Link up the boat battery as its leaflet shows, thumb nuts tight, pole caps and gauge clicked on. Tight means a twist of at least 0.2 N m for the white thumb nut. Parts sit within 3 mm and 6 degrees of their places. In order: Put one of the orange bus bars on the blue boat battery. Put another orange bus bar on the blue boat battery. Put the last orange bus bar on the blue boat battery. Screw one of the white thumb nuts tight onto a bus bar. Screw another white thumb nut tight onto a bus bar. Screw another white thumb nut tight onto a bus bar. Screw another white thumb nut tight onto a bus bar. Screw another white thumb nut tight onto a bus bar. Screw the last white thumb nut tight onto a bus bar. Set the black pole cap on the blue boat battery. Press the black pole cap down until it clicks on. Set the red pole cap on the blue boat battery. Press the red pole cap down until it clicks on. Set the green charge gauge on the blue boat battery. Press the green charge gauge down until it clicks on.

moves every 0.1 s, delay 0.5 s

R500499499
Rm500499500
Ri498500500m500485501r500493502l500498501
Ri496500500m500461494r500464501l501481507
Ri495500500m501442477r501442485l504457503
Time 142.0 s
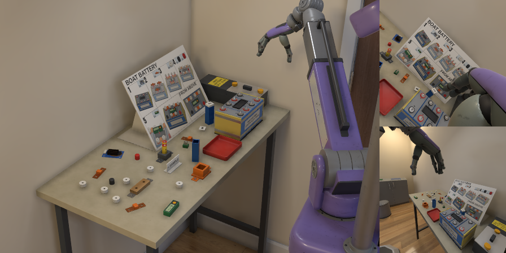C530 R580717747500600500410500544093t515490622i521603619m504605623r487605619l472601598e608678716

Rm502448466r503439464l509440482
Rm502470470r504461461l509451468
Ri499500500m501489483r503483472l507474470
Rm501497493l503492483
R500500500r500499495
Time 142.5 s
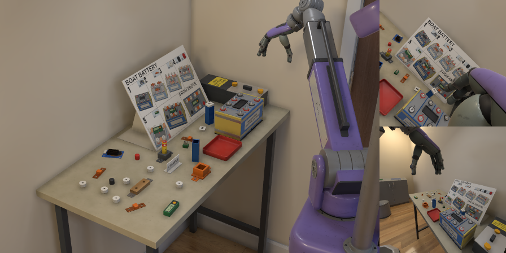C530 R580717747500600500410500544081t515490622i518603619m504567618r487571621l473582605e608678716

hold
Rr500500498l501500499
R500500499e499500500
Re499498499
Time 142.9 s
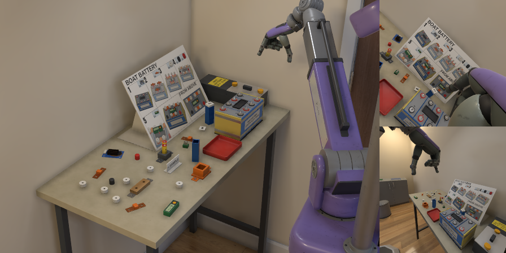C530 R580717747500600500410500544065t515490622i516603619m506537588r491532581l481533573e608678716

Re500498499
Re500499499
Re500498499
Re500498499
Re500498499
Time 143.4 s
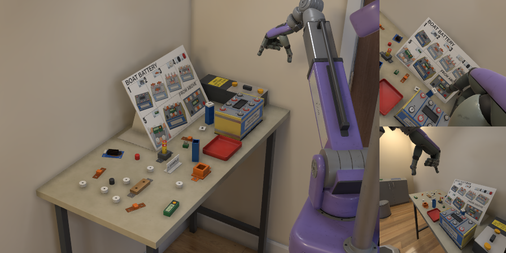C530 R580717747500600500410500544065t515490622i516603619m506536587r491532579l482532571e608678716

R500499499e500498499
hold
hold
hold
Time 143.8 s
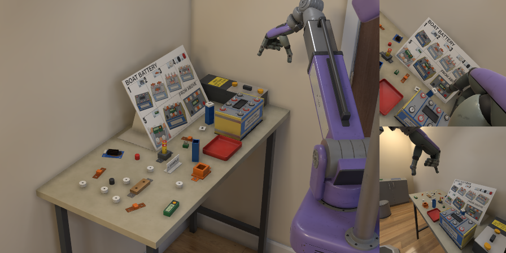C530 R580717747500600500410500544065t515490622i516603619m506536587r491532579l482532571e608677716

hold
hold
B501499500
B509494500
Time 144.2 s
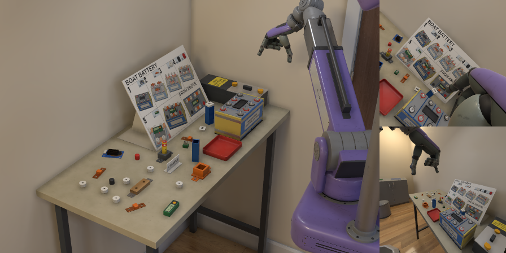C530 R580717747500600500410500544065t515490622i516603619m506536587r491532579l482532571e608677715

B522486500
R497501503 B532479500
B534477500
B526483500
B512492500
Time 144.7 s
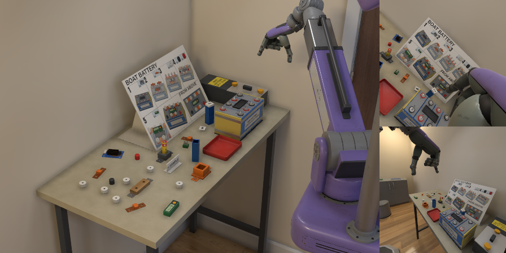C530 R580717747500600500410500544065t515490622i516603619m506536587r491532579l482532571e607676717

hold
hold
hold
hold
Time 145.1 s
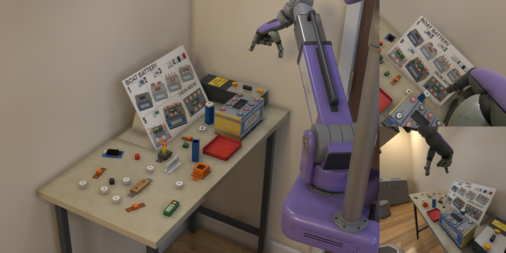C530 R571717762500600500410500544065t515490622i516603619m506536587r491532579l482532571e599676731

hold
hold
hold
R491504495t500503500i500497501
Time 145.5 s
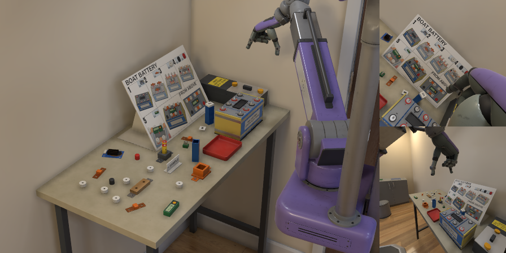C530 R571717762500600500410500544065t515490622i516603619m506536587r491532579l482532571e599676731

R480510490t500507500i500494502
R469517485t500510500i500492502
R461521481t500511500i499490502
R456523479t500511500i499491502
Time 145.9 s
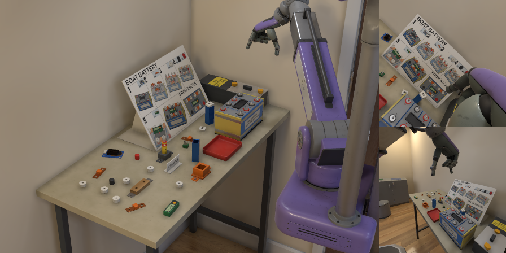C530 R570717763500600500410500544065t515490622i516603619m506536587r491532579l482532571e599676731

R454525478500499500500t500511500
R451526476t500510500i500495501
R451526476t500508500i500493501
R452526477t500506500i500491501
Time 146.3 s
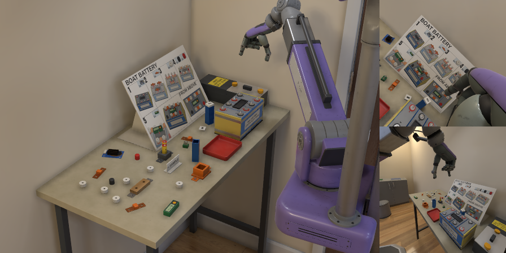C530 R558724757500600500410500544051t515500622i515595621m506536587r491532579l482532571e588683725

R452526477500499501500t500504500i500489501
R452526477t500504500i500489500
R452526477t500504500
R452526477500499501500t500506500
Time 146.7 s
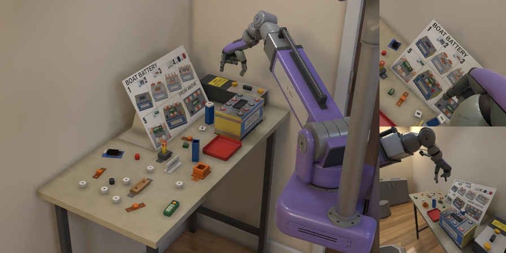C530 R537735747501600500410501543035t515512622i515587623m507536587r491532579l482532571e571692716

R452526477t500507500i500496500
R452526477501499501500t500503500i500498500
R451526477t500501499i500492499m500500499r500499498l501500499
R452526477500499501500i500499500m499500500r500500499l501500500
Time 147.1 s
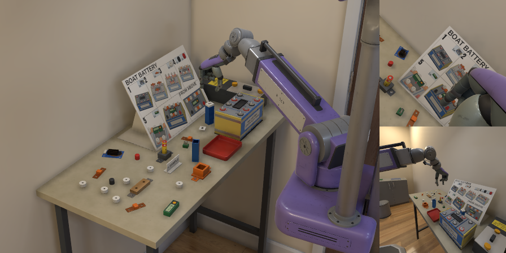C530 R516747738501600500409501542023t515517622i515574623m507536587r491532579l482532571e555702708

R452526477i500499500
R452526478500499500500t500505499i500497499m500500499r500500499l501500500
R452526478t501511498i502490498m501498496r500499496l501499497
R452526477500499501500t500501501i500502500m500500501r500500499l500500501
